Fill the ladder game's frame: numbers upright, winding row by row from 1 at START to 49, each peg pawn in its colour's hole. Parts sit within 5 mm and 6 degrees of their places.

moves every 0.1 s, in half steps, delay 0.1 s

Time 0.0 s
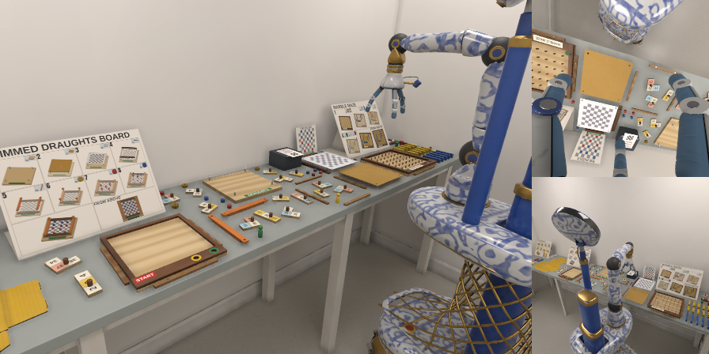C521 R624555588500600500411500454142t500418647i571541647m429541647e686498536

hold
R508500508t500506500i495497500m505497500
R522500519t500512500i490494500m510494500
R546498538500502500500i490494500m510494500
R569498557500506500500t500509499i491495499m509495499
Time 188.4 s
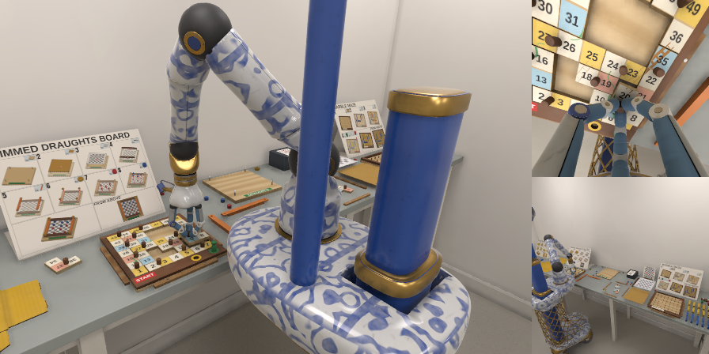C521 R450623456500600499583501556006t500490645i509505646m489506646e474494416

R500506500500498500500
R500506500
R500506500
R500508500e492510494
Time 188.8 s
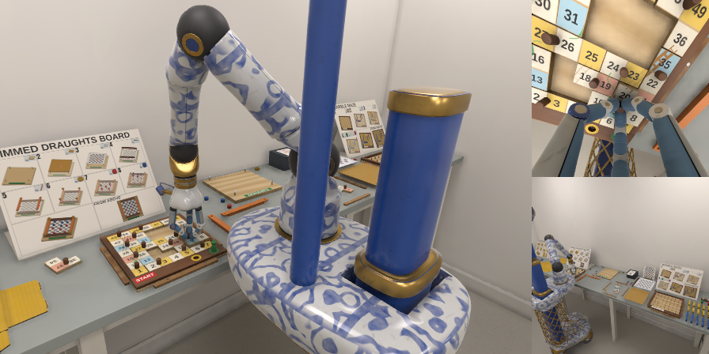C521 R450625456500600499581500558006t500490645i509505646m489506646e473495416

R500508500e491510496
R497508501e494506499
Re497504503
R500502500
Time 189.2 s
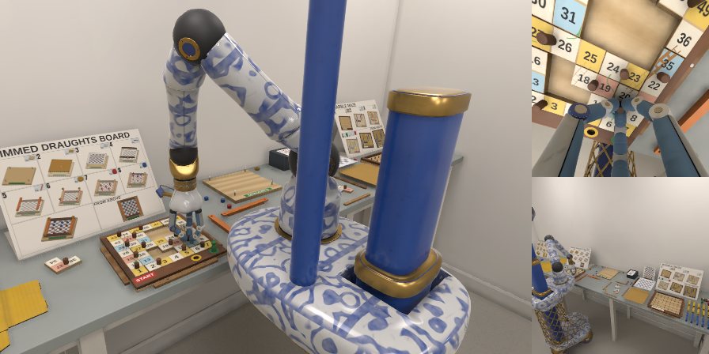C521 R450627456500600499581500558006t500490645i509505646m489506646e471497416

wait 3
Rt500505497i493496496m507496496
Rt500499500i499500500m501500500
Ri501500500m499500500
Rt500499500i501501500m499501500
Rt500498500i502501500m498501500
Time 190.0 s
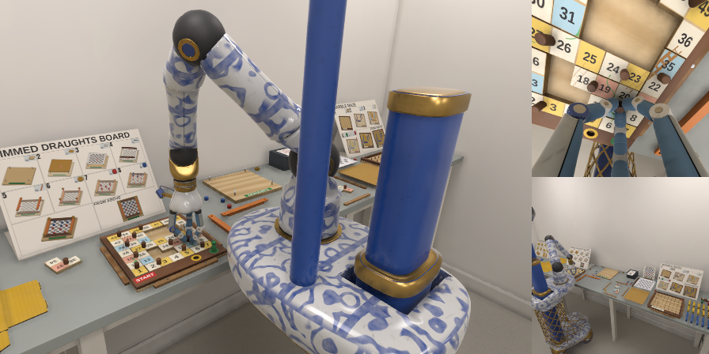C521 R450627456500600499581500558011t500487646i511506646m487507646e471497416

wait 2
Rt500499500i502501500
R500490500t500494500i505503500m496502500
R500472500i505503500
R511458509t500495501
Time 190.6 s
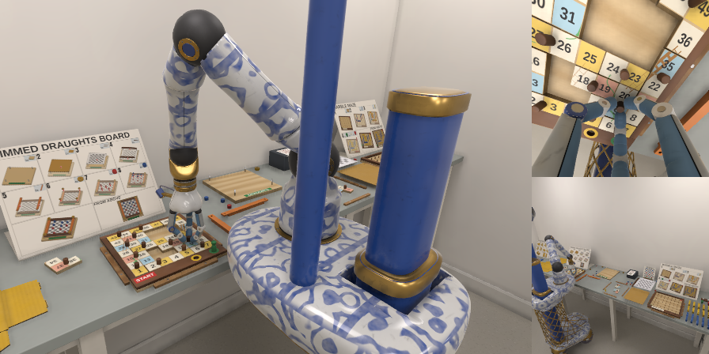C521 R449626456500600499581500558015t500485646i513508646m486508646e471497416

R529454528
R551462553501498498500
R570476575501496498500
R583490585500494500500
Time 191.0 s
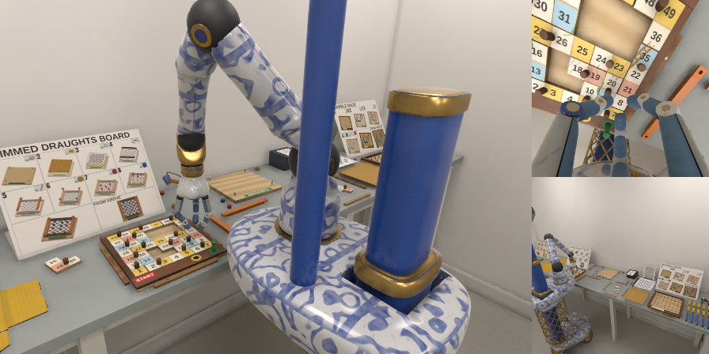C521 R455617462500600500581500559024t500480647i517510646m483510646e478491418

R588496592500492500500
R589500590501492498500
R587500589501490498500e506506575
R586500591501490498500
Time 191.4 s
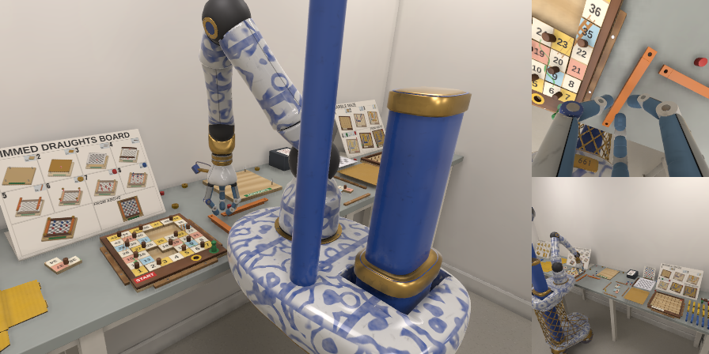C521 R473616482499600500578501563024t500480647i517510646m483510646e482488435

R586500591501490498500
R589502590501490498500
R587500589501490498500
R585500588501490498500
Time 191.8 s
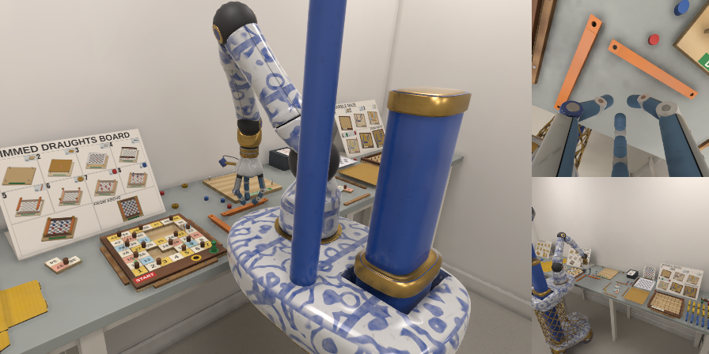C521 R494616504500600499572501569024t500480647i517510646m483510646e486491457

R586500591502490501500
R588500592502492501500e528530576
R587500589501492498500
R585500590501490498500
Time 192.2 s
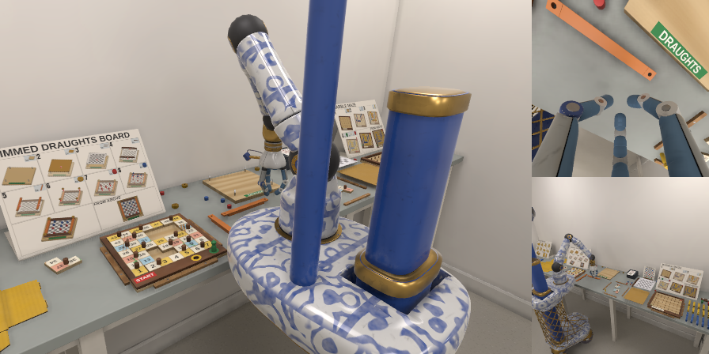C521 R510616522499600499568501574024t500480647i517510646m483510646e491495470

R585500590502490501500
R587500589502490501500
R589500590503490499500
R585502590503490499500
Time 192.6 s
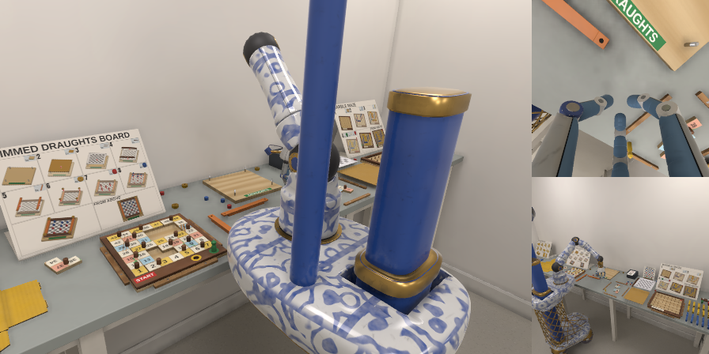C521 R529616542500600499562501579024t500480647i517510646m483510646e500504486

R586500591503492499500e556558562
R585500590503494499500e560564557
R584502588503494499500e570568553
R576506580e572570545
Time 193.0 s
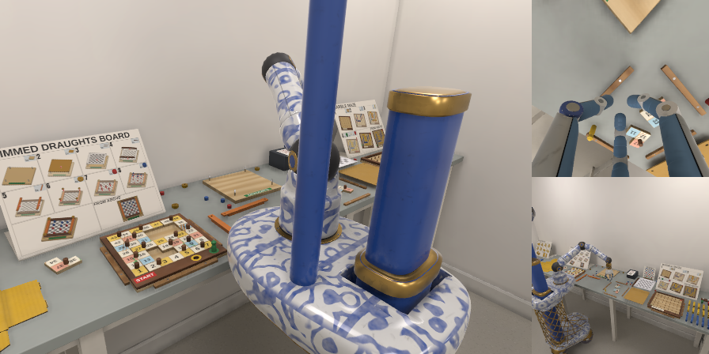C521 R547617562500600499557501582024t500480647i517510646m483510646e512517499

R560508566
R541512547
R518516523
R505514509
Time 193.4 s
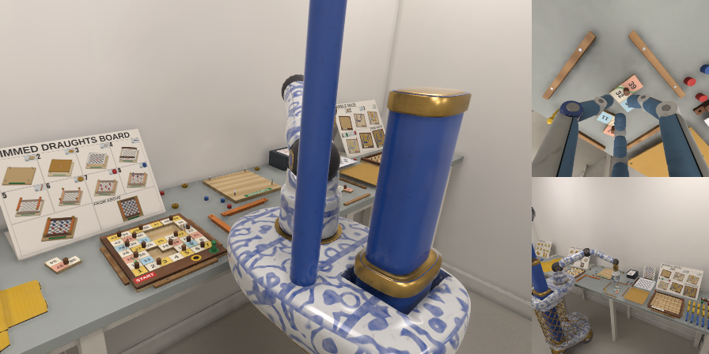C521 R561618576500600499555501583024t500480647i517510646m483510646e526531507

hold
R499502502
hold
hold
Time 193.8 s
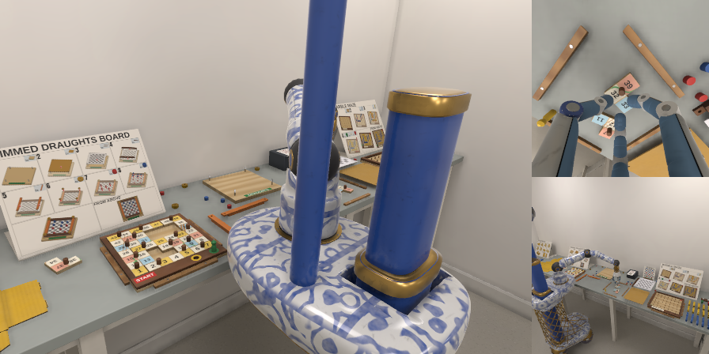C521 R561620577500600500555500583024t500480647i517510646m483510646e528532508

hold
R492502503
R487506505
R489524504
R496538500t500503500i499499501m502499501
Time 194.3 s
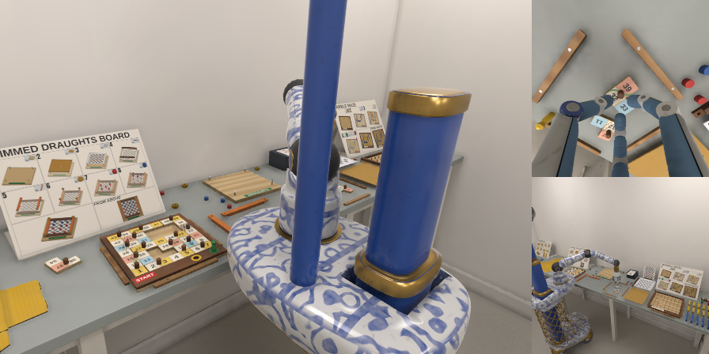C521 R560621578500600500555500583024t500480647i517510646m483510646e527533508

R500536500t500506500i497498501m507497501
R500524500i496498500m504498500
R500512500t500506500i495497500m505497500
R500504500t500505500i495497500m504497500
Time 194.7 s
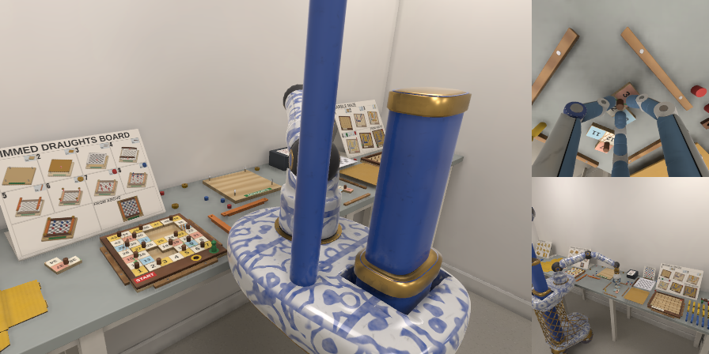C521 R559628578500600500555500583016t500485647i515509647m487508647e527537509

R500500500t500501499i498499499m502499499
Rt500506497i493496496m508496496
Rt500509495i488493493m512493493
Rt500511495i487493493m513492492
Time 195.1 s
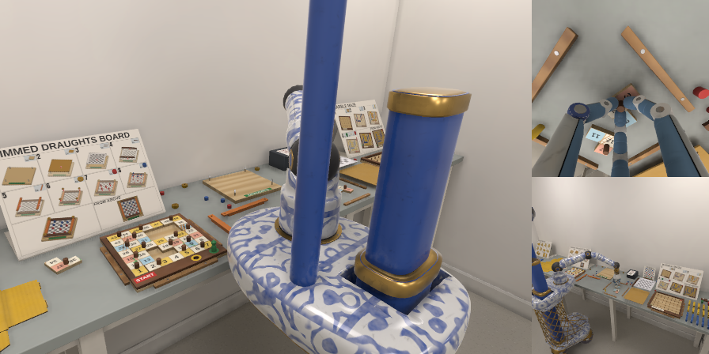C521 R559629578500600500556500583009t500488646i512507646m489506647e527537509

Rt500511494i486492491m515491491
Rt500511495i486492492
R500496500t500510495i487492492m514492492
R500480500m513493492
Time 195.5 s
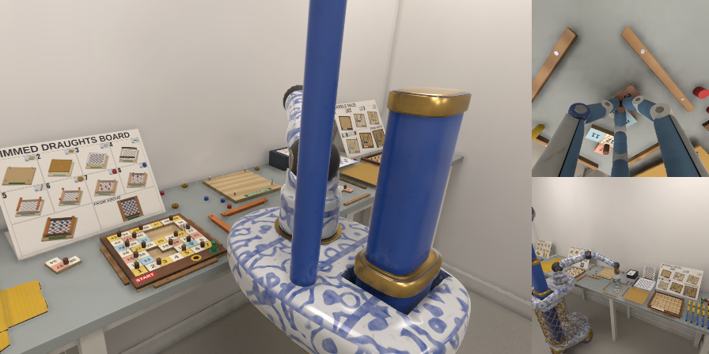C521 R559629578500600500556500583006t500490646i511506646m490505646e527537509

R497462497
R478448481t500509495i488493493
R455442464m512493493
R429456444t500509496i489494494e427426463
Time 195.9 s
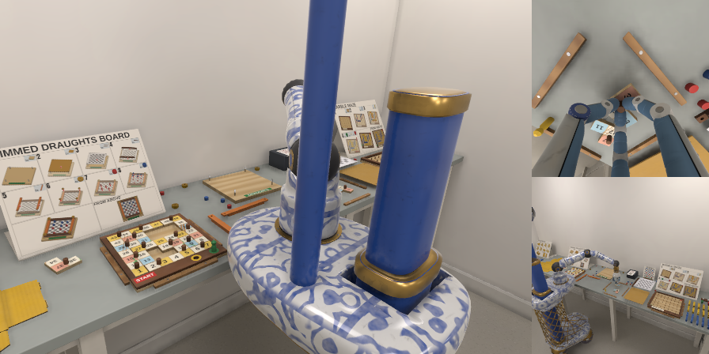C521 R558622577500600500555499583006t500490646i511506646m490506646e525531507

R410474427497498501500e416426452
R401490419e419434446
R399496418498498499500
R399498418498498499500t500508496m511494494
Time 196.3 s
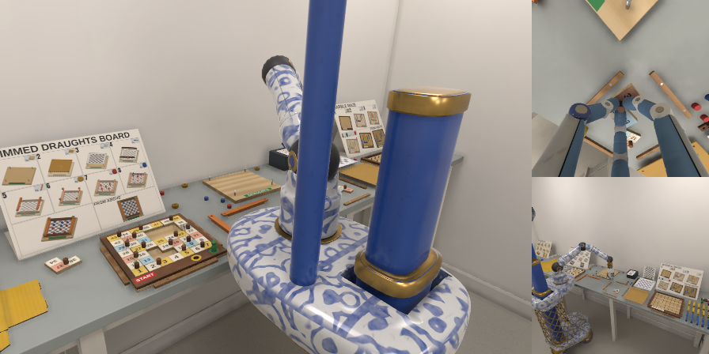C521 R537615560500600500555500584006t500490646i511506646m490506646e504512494

R401498419498496499500i490494494m510494494
R401500419t500507496i490494495
R398500420498498499500i491495495
R402498421498498499500e449470432
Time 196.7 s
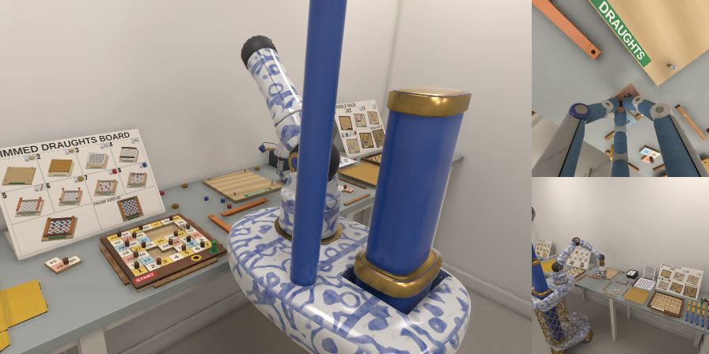C521 R519615544501600501553499585007t500490646i511506646m490506646e495504483

R402498421499496502500m509494495e452474431
R400500420499496502500t500508496i490494494m510494494e459476429
R401500419498498499500
R402498421498498499500i489494494m511494494
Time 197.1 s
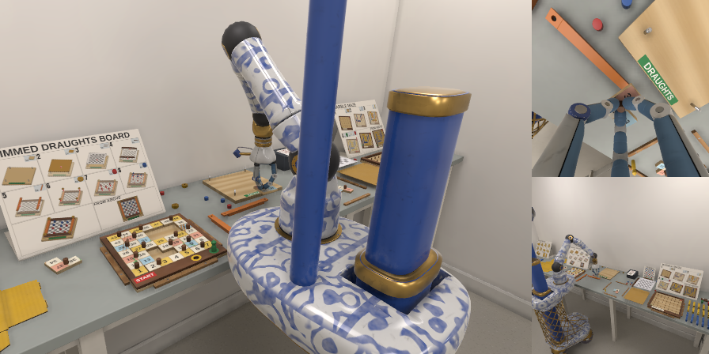C521 R497615526501600501551499586007t500489646i511506646m490506646e485497467

R402498421
R400500420500496500500
R402500421
R403498422497498501500
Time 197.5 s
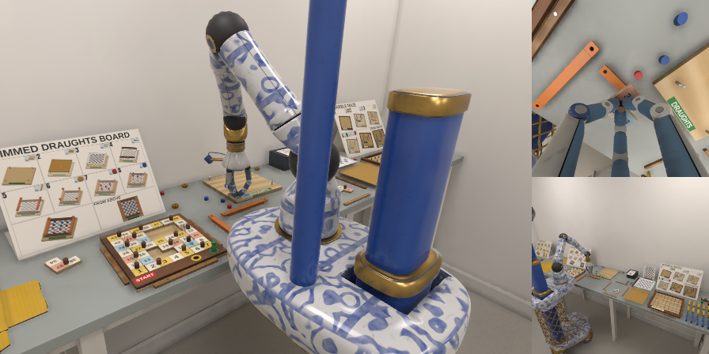C521 R476615508501600501549498587007t500489646i511506646m490506646e479494451

R402498421497498501500
R399500422500496500500e472510431
R402500421e471514432
R400498420499498502500e477516437
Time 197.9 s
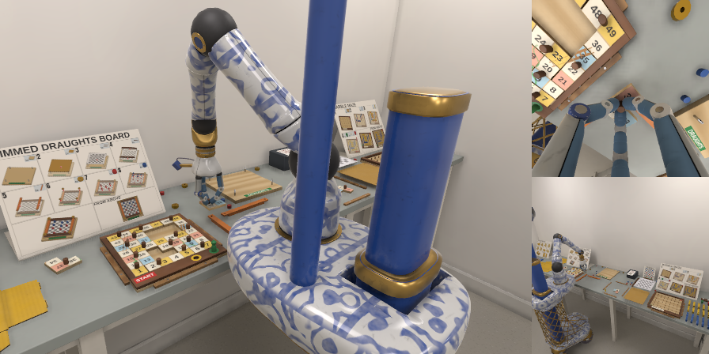C521 R455615491502600501547498588007t500489646i511506646m490506646e474494436

R402500421499498502500
R403504424
R406510425
R426522441
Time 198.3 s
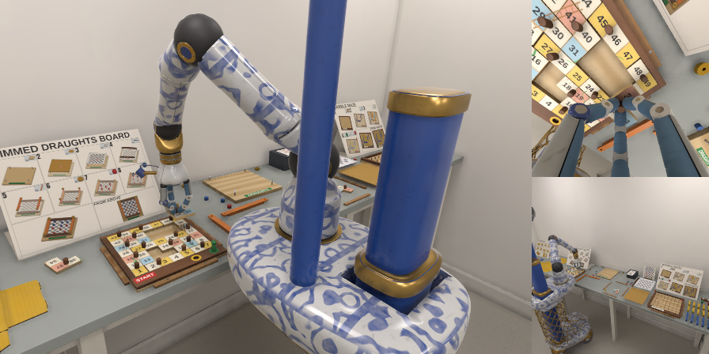C521 R431615471502600501546498589007t500489646i511506646m490506646e467501421

R452534461499498502500
R477534483
R494526495
R500514500
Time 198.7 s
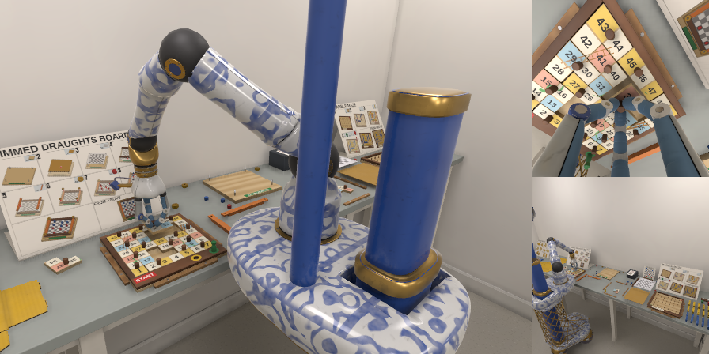C521 R422621463502600501546498589007t500489646i511506646m490506646e463505418

hold
hold
hold
R500500500
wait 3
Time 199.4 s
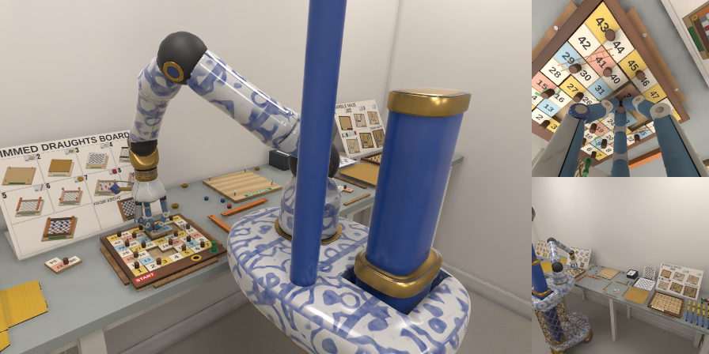C521 R422623463501600501546499589007t500489646i511506646m490506646e463506419

R502504501
R502508501501500498500
R500510500
R498510499
R500512500
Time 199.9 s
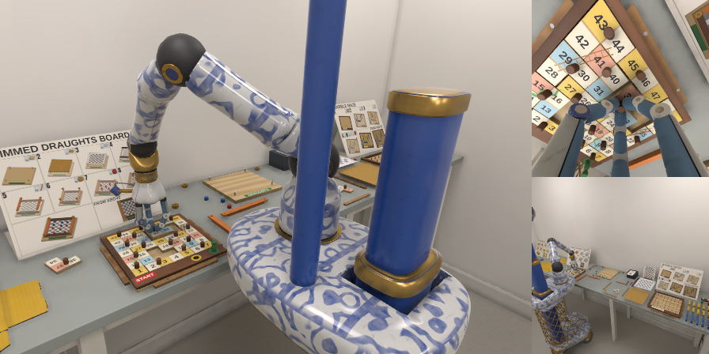C521 R422625463502600501546498589007t500489646i511506646m490506646e462507419

R501510498
R499508497
R499506497
hold
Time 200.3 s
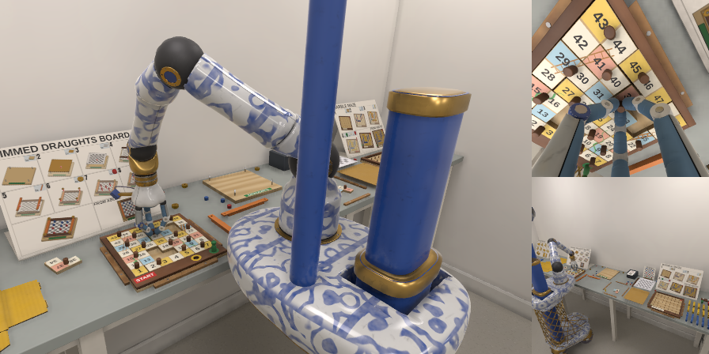C521 R422627463502600501546498589007t500489646i511506646m490506646e461509419

Ri490493494m511493493
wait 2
Rt500504498i495497497m505496497
Rt500501500i499500500m500500501
Rt500499500i501501500m499501500
Rt500498500i501501500m499501500
Rt500497500i502501500m498501500
Rt500497500i502501500m498501500
Rt500497500i502501500m498501500
Ri502501500m498501500
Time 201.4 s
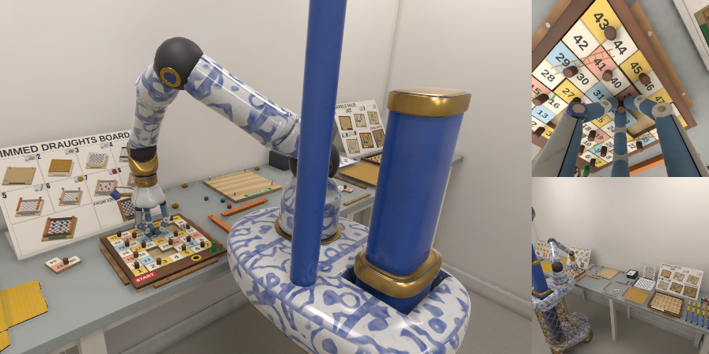C521 R422627463502600501546498589012t500487646i513507646m488507646e461509419

R500490500t500493500i506503500m493504500
R500472500t500492501i507504500m492504500
R515458507t500494501i504502501m495503501
R539452520t500498501i501501501m499501501e529462500
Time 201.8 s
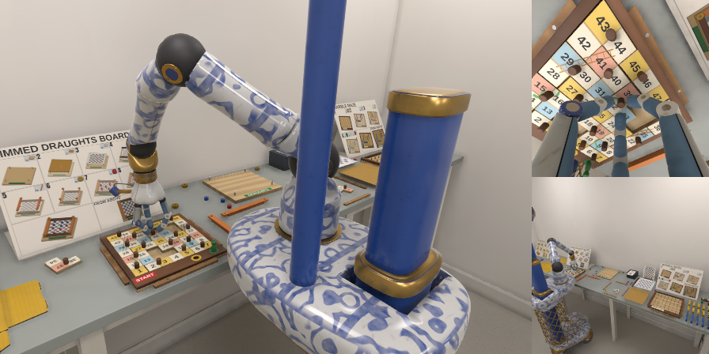C521 R422623463502600501546498589025t500480646i518510646m482510646e462507419

R569458533e535456511
R597474548t500501500e538454528
R612488554e539460541
R615496556e536466547
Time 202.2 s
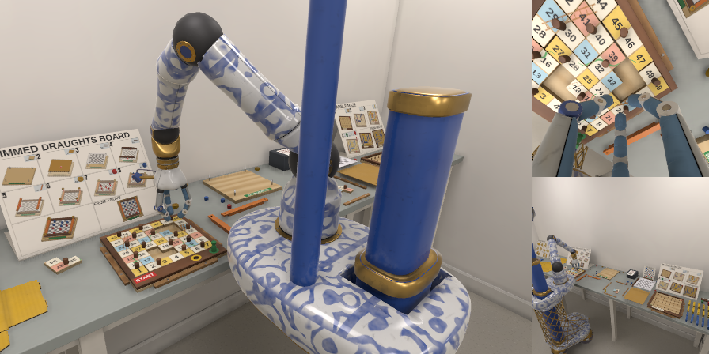C521 R439616471501600501546499589026t500479647i518511647m482511647e469498422

R616500554e534470552
R615500556e534474557
R615500556498500499500e534480557
R615500556
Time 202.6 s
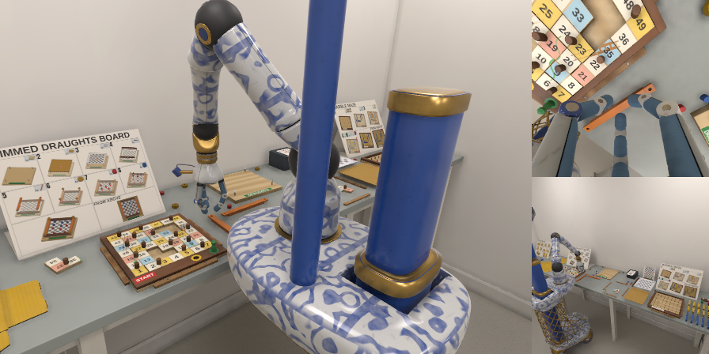C521 R466616485501600500545499589025t500479647i518511647m482511647e480489437

R615500556
R614500553501498498500
R616500554
R615502556
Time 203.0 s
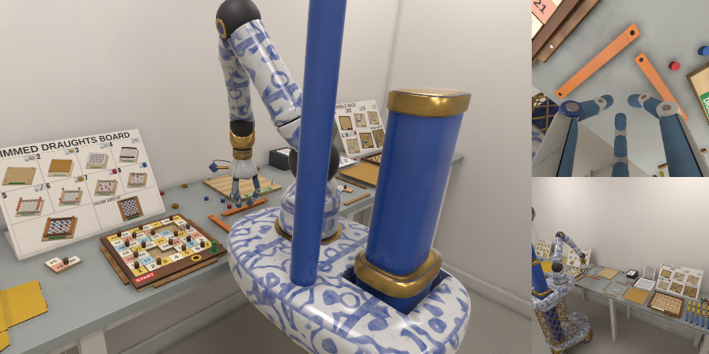C521 R491616498501600500545500589025t500479647i518511647m482511647e489487451

R614502555
R614500555500500500500
R615500556e540514564
R615500556e538518563
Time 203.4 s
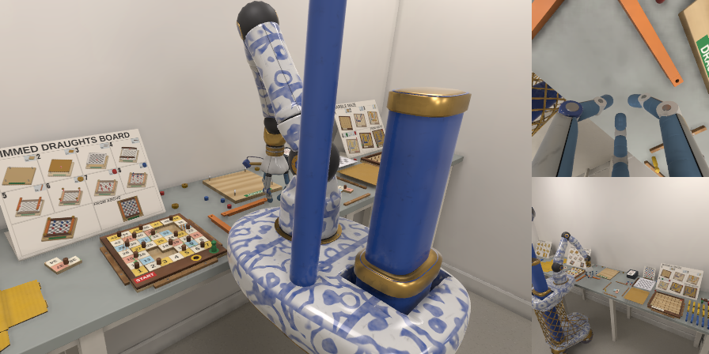C521 R513616509500600500545500590025t500479647i518511647m482511647e496488462

R615500556e542520563
R615500556
R616502554
R615500556500498500500
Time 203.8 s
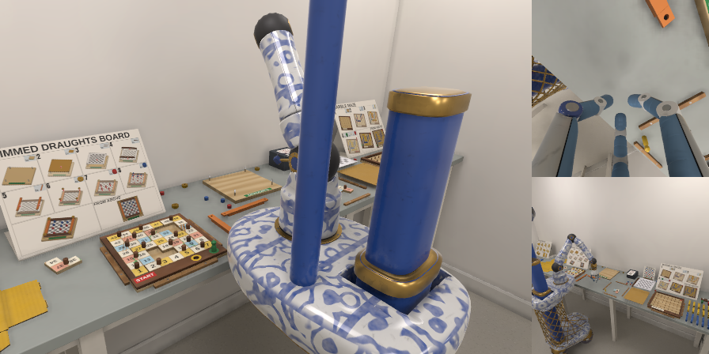C521 R538616521500600500545500590025t500480647i518511647m482511647e505492475

R614500555
R612502554
R602504547
R587504541e544538539
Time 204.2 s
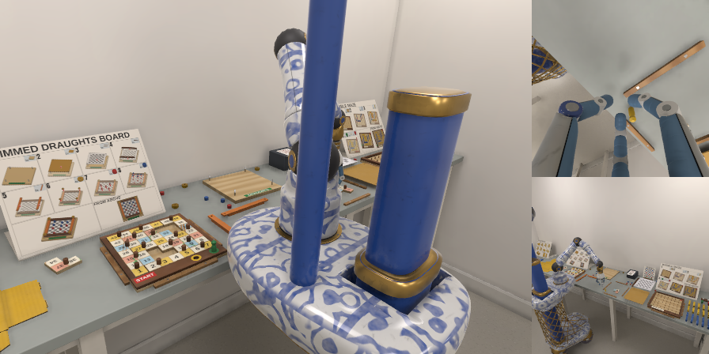C521 R562617533499600499544501590025t500480647i518511647m482511647e518500488

R559506529
R532512516
R512512508
hold
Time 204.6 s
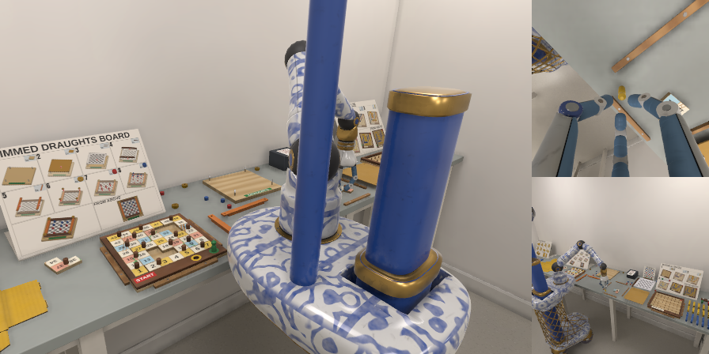C521 R573619539500600499544501590025t500480647i518511647m482511647e526506495

hold
R498500499
hold
R500500500
hold
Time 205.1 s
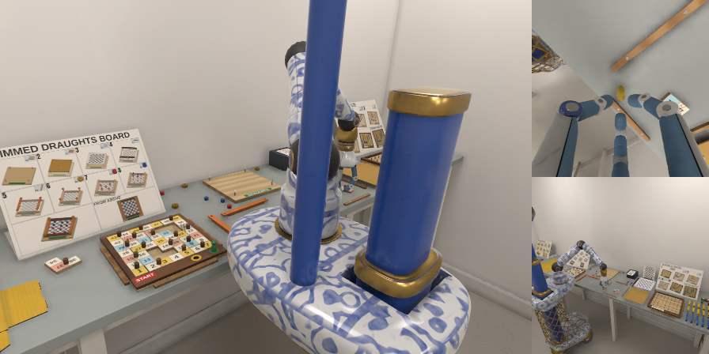C521 R573619539500600500544500590025t500480647i518511647m482511647e526507495

hold
R496506500
R491512500
R493526501
R498538499t500503500i497498500m503498500
R500534500t500505500i495497500m505497500
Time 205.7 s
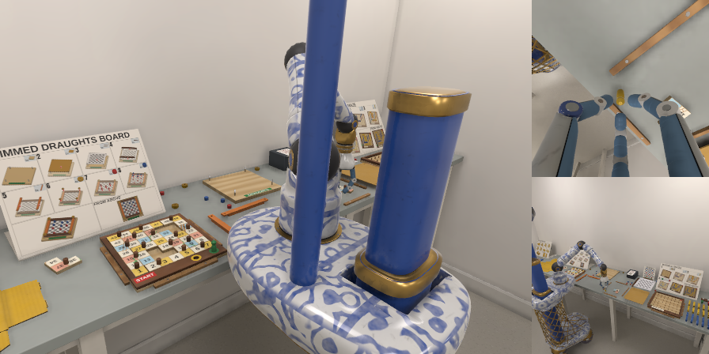C521 R572622539500600500544500590025t500480647i518511647m482511647e526508496

R500524500
Rt500505500i495497500m505497500
R500502500t500501500i499499499m502499499
R500500500t500506498i492495496m509495496
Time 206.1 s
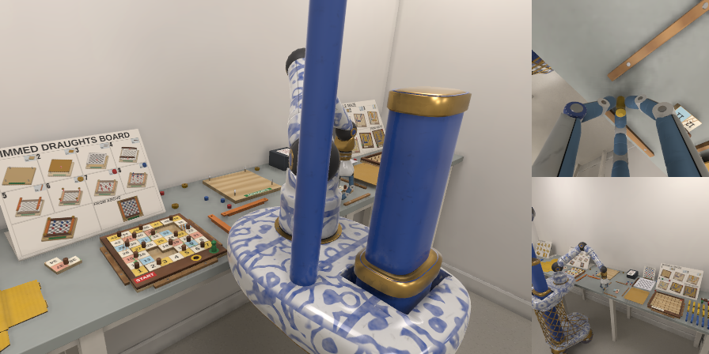C521 R572628539500600500544500590015t500485647i514508647m487508647e527511498

Rt500511494i485491491m515491490
Rt500514492i482490489m518489488
Rt500514493m517490489
Ri482491489m517490489
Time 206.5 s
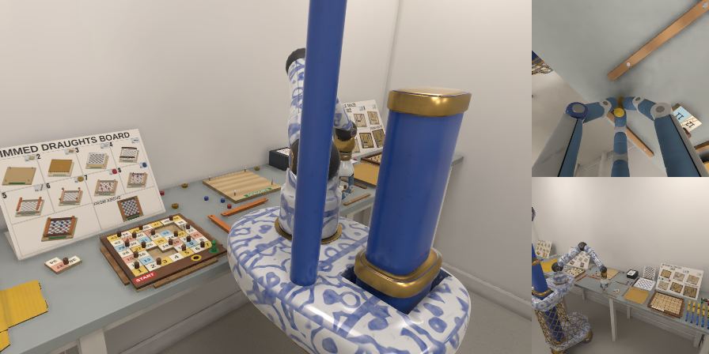C521 R572628539500600500544500590008t500487646i511506645m490506645e527511498

Rt500514493i482490489m518490489
R500496500
R500482500t500513493
R497464497i483491489m517490489
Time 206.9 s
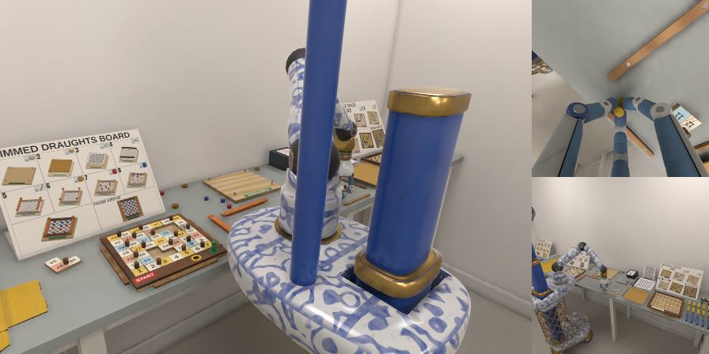C521 R572628539500600500544500590008t500488646i511506645m490506646e527511498

R483444484
R462436468500496500500t500512494i484491490m516491490
R437446446498490499500m515491490
R418468428496486498500t500511494e448442435
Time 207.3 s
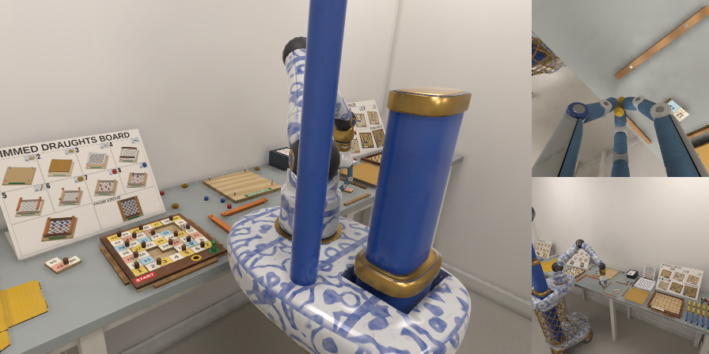C521 R568617536500600501543499590008t500488646i511506646m490506646e523502491

R410486421496480498500i484492491m515491491e450450434
R406496417496476500500e458454433
R408498417496472500500
R405500418494470499500
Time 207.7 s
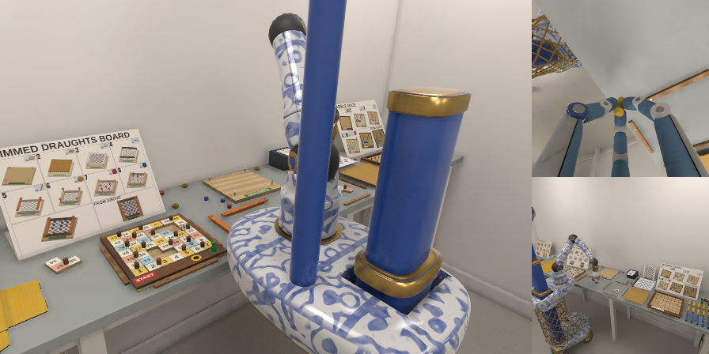C521 R550613519501600499530500596008t500488646i511506646m490506646e514490477

R403500418494470499500
R403500422494470499500
R398500433496470500500t500510495i485492491m514492491
R391500449496468500500
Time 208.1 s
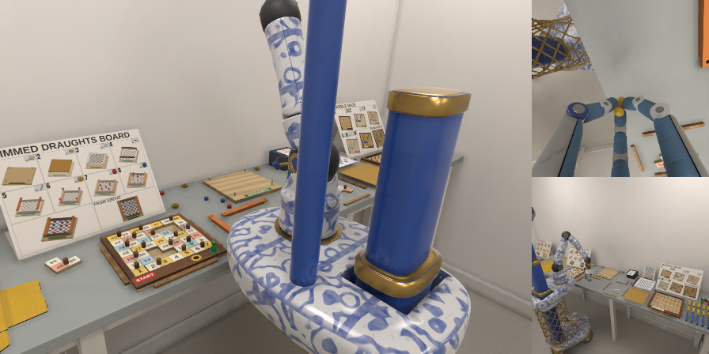C521 R527612499503600497505503600008t500488646i511506646m490506646e507482458

R385498458494468499500
R383498459494472499500
R385498453496474500500
R394500444497474503500e470500454
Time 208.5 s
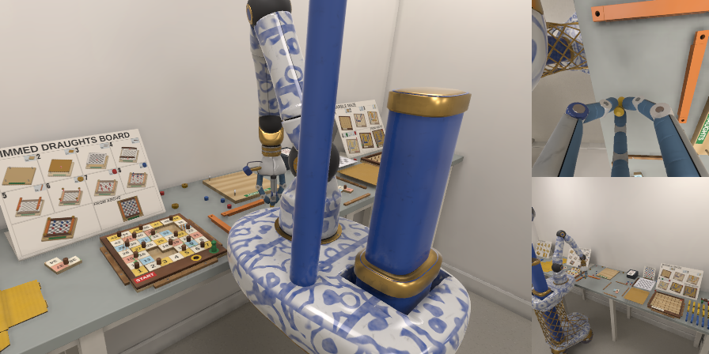C521 R505612490505600495485506599008t500488646i511506646m490506646e501481450

R399500431495474502500e477498453
R406498421495476502500e485496454
R415498412495476502500
R425498403495476502500
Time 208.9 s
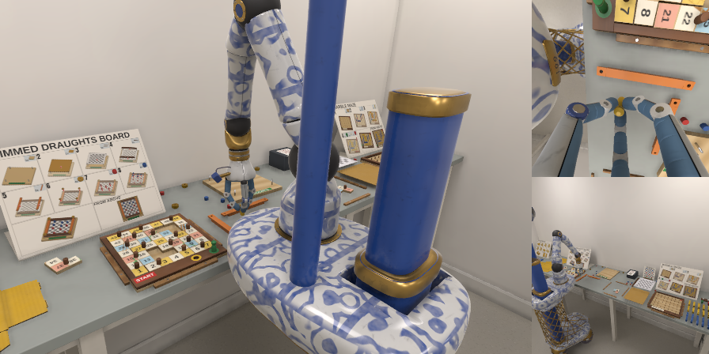C521 R484612475507600493466509594008t500488646i511506646m490506646e496481440

R434500396495476502500
R442500393495478502500
R443506396495482502500
R444514405497486503500
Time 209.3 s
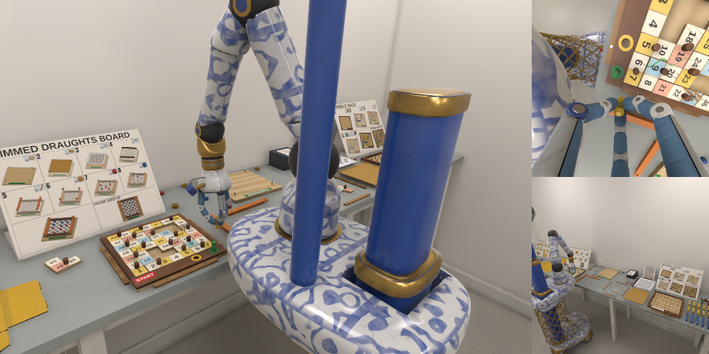C521 R470612453508599492450511586008t500488646i511506646m490506646e495480430

R453530429
R464542458497498501500
R479540484
R493526497
